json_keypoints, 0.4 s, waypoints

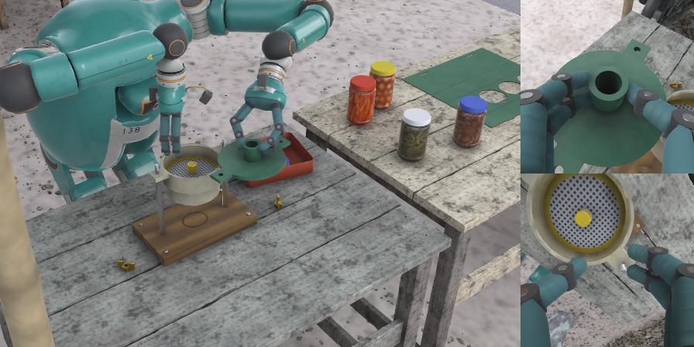R 429 -129 266, -1 -2 -100, 68 -73 1, 40, tips 0 -29 145, 12 28 147, -12 28 147. L 571 -30 280, 38 -71 -59, -88 -47 0, 31, tips 0 25 145, 12 -23 147, -12 -22 147. Base. Camera 1465 -918 1110, -57 58 -58, 71 71 1
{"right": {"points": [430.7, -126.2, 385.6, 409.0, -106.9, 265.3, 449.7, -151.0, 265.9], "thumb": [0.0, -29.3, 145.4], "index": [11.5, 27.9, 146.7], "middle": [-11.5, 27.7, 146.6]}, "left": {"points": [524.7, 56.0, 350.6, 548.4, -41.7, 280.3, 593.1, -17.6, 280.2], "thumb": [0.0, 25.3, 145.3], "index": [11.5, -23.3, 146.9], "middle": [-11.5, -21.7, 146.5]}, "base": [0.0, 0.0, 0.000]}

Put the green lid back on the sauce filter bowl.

{"right": {"points": [431.4, -241.8, 371.8, 412.0, -219.6, 251.6, 448.4, -267.8, 252.0], "thumb": [0.0, -29.4, 145.1], "index": [11.5, 28.1, 146.7], "middle": [-11.5, 27.9, 146.5]}, "left": {"points": [437.7, 28.5, 351.2, 456.7, -70.0, 283.0, 490.3, -56.7, 282.7], "thumb": [0.0, 16.7, 142.6], "index": [11.5, -15.8, 145.0], "middle": [-11.5, -15.0, 144.6]}}
